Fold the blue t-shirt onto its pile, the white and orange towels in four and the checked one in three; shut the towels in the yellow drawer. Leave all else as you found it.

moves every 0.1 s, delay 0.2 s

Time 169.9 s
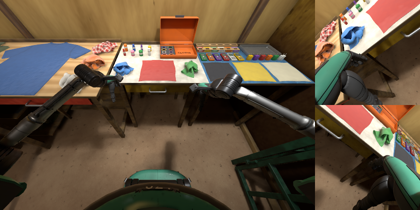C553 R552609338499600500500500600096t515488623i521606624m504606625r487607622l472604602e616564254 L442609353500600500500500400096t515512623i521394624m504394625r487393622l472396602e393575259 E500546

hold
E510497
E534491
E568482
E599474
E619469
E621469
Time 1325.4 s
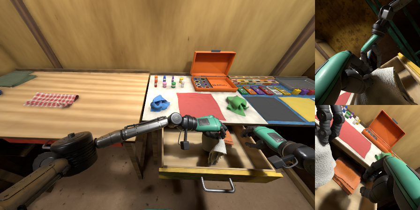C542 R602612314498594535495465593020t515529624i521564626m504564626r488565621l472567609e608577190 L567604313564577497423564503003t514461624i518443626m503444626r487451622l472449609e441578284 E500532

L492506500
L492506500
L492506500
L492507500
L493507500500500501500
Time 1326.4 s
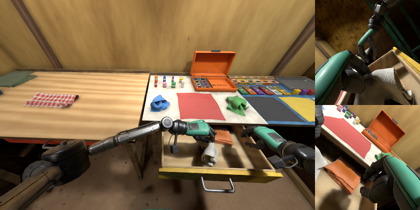C542 R602612314498594535494465593020t515529624i521564626m504564626r488565621l472567609e608577190 L559611313563578497422563503003t514461624i518443626m503444626r487451622l472449609e436582281 E500532

L492507501500500501500
L493506501500500501500
L494505500500500501500
L496504499
L497502500
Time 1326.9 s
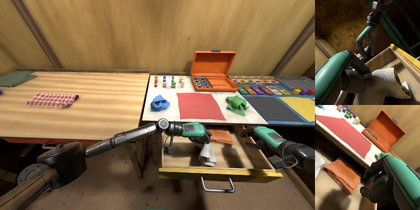C542 R602612314498594535494465593020t515529624i521564626m504564626r488565621l472567609e608577190 L555615314562579497421562503003t514461624i518443626m503444626r487451622l472449609e433584279 E500532

Le498497503
hold
L500500500
hold
hold
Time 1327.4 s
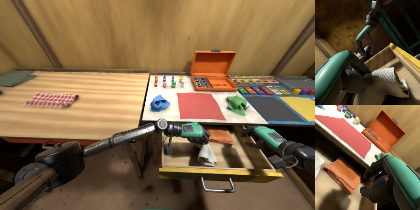C542 R602612314498594535495465593020t515529624i521564626m504564626r488565621l472567609e608577190 L554616313562579497421562503003t514461624i518443626m503444626r487451622l472449609e432583279 E500532

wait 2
L499500500500500501500
L498501500
L496503500500500501500
L495504499500500502500
L494505499500500502500
L494505500500500502500
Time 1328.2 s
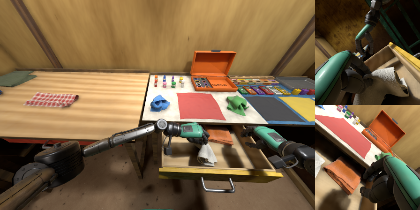C542 R602612314498594535495465593020t515529624i521564626m504564626r488565621l472567609e608577190 L553617314561580497421561503003t514461624i518443626m503444626r487451622l472449609e431583279 E500532

L493506500500500503500
L493506501500500503500
L493506500500500502500
L493506499500500502500
L494506499500500503500
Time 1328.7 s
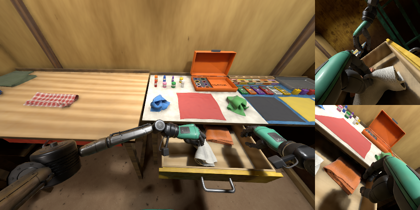C542 R602612314498594535495465593020t515529624i521564626m504564626r488565621l472567609e608577190 L549620314557582498418557503003t514461624i518443626m503444625r487451622l472449609e429582279 E500532

L494506500500500503500
L493505501500500503500
L493505500500500503500
L494506500500500503500
L494506500500500504500
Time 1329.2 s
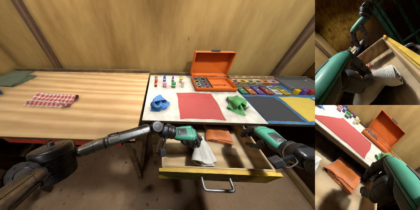C542 R602612314498594535495465593020t515529624i521564626m504564626r488565621l472567609e608577190 L545623313553585498415553503003t514461624i518443626m503444625r487451622l472449609e427581279 E500532

L493506500500500505500
L493506500500500505500
L493506500500500504500
L494505500501500504500
L495505500501500504500
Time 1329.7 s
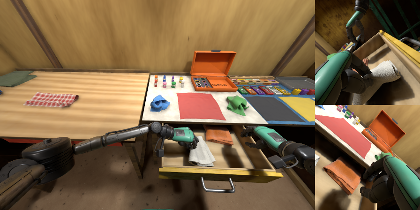C542 R602612314498594535495465593020t515529624i521564626m504564626r488565621l472567609e608577190 L542627313547588498412547503003t514461624i518443626m503444625r487451622l472449609e425579281 E500532

L495505500500500503500
L496503500500500503500
L498502499
hold
hold
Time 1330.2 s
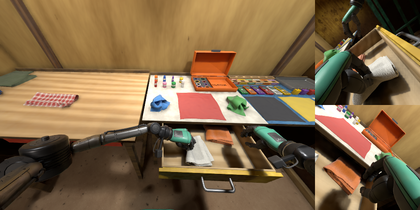C542 R602612314498594535495465593020t515529624i521564626m504564626r488565621l472567609e608577190 L539630314541591498409541503003t514461624i518443626m503444625r487451622l472449609e424577282 E500532

hold
L499501500
L499502500500500501500
L498503500500500502500
L497504500500500503500e500494503
L496505500500500503500e500494503
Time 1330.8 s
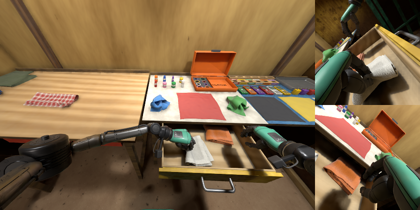C542 R602612314498594535494465593020t515529624i521564626m504564626r488565621l472567609e608577190 L538631313540592499408540503003t514461624i518443626m503444625r487451622l472449609e424577282 E500532

L496505500500500503500e500496503
L496506500500500503500e500497502
L496506500500500503500
L497506500500500503500
L497506500500500503500
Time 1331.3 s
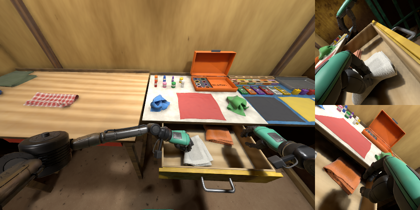C542 R602612314498594535495465593020t515529624i521564626m504564626r488565621l472567609e608577190 L536634314535594498406535504003t514461624i518443626m503444625r487451622l472449609e424575283 E500532

L497505500500500503500
L497505500500500503500
L498504500
L498502499500500502500t506466483
L498500499500500503500t504474488i501516493m502508496r500498500l500498500
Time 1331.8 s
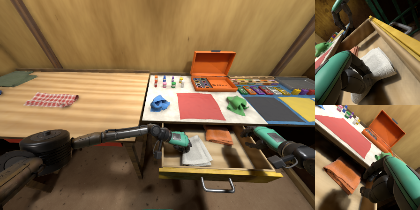C542 R602612314498594535494465593020t515529624i521564626m504564626r488565621l472567609e608577190 L535637314530595499405530504003t514461624i518443626m503444625r487451622l472449609e425574284 E500532

L498499500500500504500t502489496i502507497m501502499r500494500l500495500
L498499500500500504500t501503500i502498499m501496500r500490500l500492500
L498499500500500504500i502500499m500498500r500493500
L498499500501500503500t500507500i501496499m500494500r500492500l500493500
L498498500500500502500t500504500i501498500m500497500r500496500l500495500
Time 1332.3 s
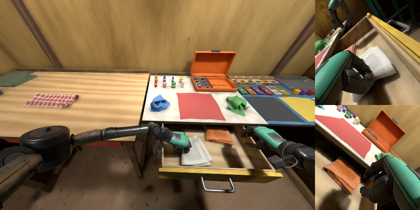C542 R602612314498594535495465593020t515529624i521564626m504564626r488565621l472567609e608577190 L533637313525597499403525503008t515464624i520441626m504442625r487444622l472443609e425572285 E500532

L498498500500500502500t500507500i501494500m500493500r500494500l500493500
L498498500500500502500t500503500i500497500m500497500
L498498500t500504500i500495500m500496500r500495500l500494500
L498498500500500501500i499498500
L498499500t500504500i500496500m500496500r500495500l500495500
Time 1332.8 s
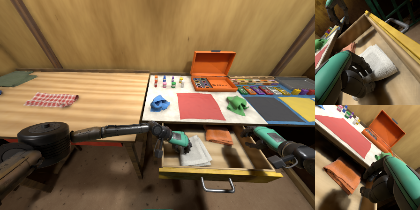C542 R602612314498594535495465593020t515529624i521564626m504564626r488565621l472567609e608577190 L532636313521598499402521504021t515471624i521436625m504435625r487436622l472434609e425569287 E500532

L498499500500500501500t500502500i500498500m500498500r500497500l500497500
L497499500500500501500t500504500i500496500m500496500r500496500l500495500
L497498500500500501500i500497500r500497500l500497500
hold
hold
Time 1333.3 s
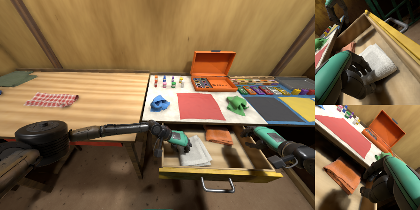C542 R602612314498594535495465593020t515529624i521564626m504564626r488565621l472567609e608577190 L531636314520598499402520504030t515475624i521431625m504431625r487430622l472428609e424568287 E500532

hold
L500498500t500502500i500498500m500498500r500498500l500498500
L500495500
L499491500t500502500m500498500
L498488500e497490504
L498486501e496489504
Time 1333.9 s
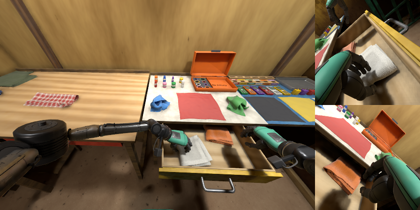C542 R602612314498594535494465593020t515529624i521564626m504564626r488565621l472567609e608577190 L531634314519598499402519504036t515478624i521428625m504428625r487427622l472425609e424567287 E500532

L498484501t500503500i500497500m500497500r500497500l500497500
L497483501t500504500i500496500m500496500r500496500l500496500
L497483501
L496484501i500498500
L495485501500499499500
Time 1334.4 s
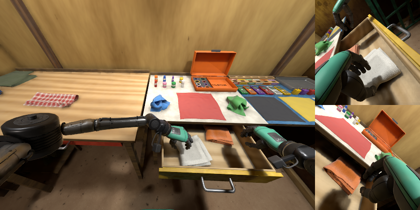C542 R602612314498594535495465593020t515529624i521564626m504564626r488565621l472567609e608577190 L529626314519598499402519503042t515482624i521425625m504424625r487424622l472422609e421562288 E500532

L494485501
L494485501500499499500
L494484502500499499500
L494484502500498499500
L493485502
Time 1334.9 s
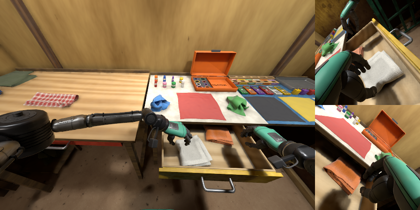C542 R602612314498594535494465593020t515529624i521564626m504564626r488565621l472567609e608577190 L527618314521598500402521502044t515483624i521423625m504423625r487423622l472421609e417559288 E500532

L493485502500499499500e492491498
L493485502500499499500e492491498
L494485502500499499500e492493498
L493485502499499499500e492495498
L493485502499499499500e492494497
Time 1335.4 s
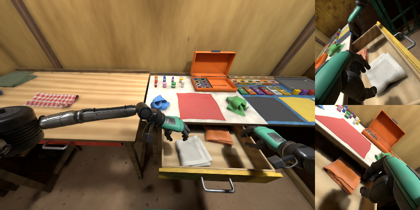C542 R602612314498594535494465593020t515529624i521564626m504564626r488565621l472567609e608577190 L523610316522597501403522500044t515483624i521423625m504423625r487423622l472421609e413555287 E500532

L494486502500499499500
L495487501500499499500
L496491500500499499500
L497495501
L499498501
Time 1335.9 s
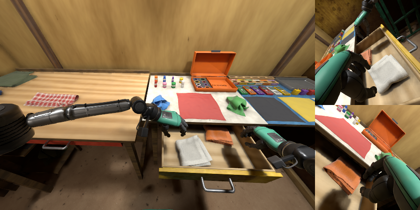C542 R602612314498594535494465593020t515529624i521564626m504564626r488565621l472567609e608577190 L520603317524597500403524498044t515483624i521423625m504423625r487423622l472421609e409552286 E500532

hold
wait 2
L501501499t500503500i500497500m500497500r500497500l500497500
L503502498
L506504497500500501500
L508506496500500502500
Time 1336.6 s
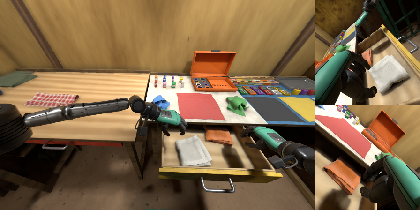C542 R602612314498594535494465593020t515529624i521564626m504564626r488565621l472567609e608577190 L520602317525597501403525497045t515483624i521423625m504423625r487422622l472421609e408551285 E500532

L509507495500500502500
L510508494500500502500
L511508494500500502500
L511508494500500502500
L510508494500500502500
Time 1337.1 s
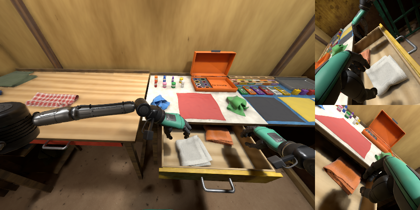C542 R602612314498594535495465593020t515529624i521564626m504564626r488565621l472567609e608577190 L524606315522598500402522497050t514485624i521421625m504420625r487420622l472418609e412552287 E500532

L510509494500500502500
L510509494500500502500e511497506
L511508494500500502500e511497506
L510508495500500502500
L510509495500500502500t501501500l500499500
